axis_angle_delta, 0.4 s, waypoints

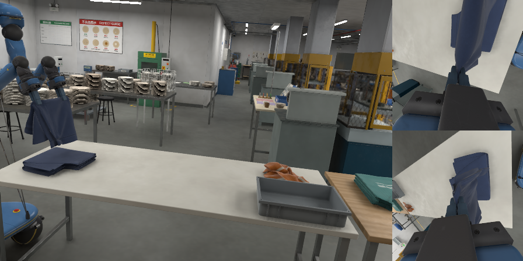R 564 -93 351, 44 0 -90, -90 0 -44, 7. L 564 96 351, 44 0 -90, -90 0 -44, 8. Base. Camera 1849 -1373 687, -29 92 -25, 95 31 8

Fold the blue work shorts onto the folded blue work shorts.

right position: 0.0 -0.1 0.0; rotation: -0.58 -0.41 0.71 0.1; gripper: 0.6
left position: 0.0 0.0 0.0; rotation: 0.08 -0.61 0.78 0.5; gripper: 0.6
base: 4.2 -9.1 4.5
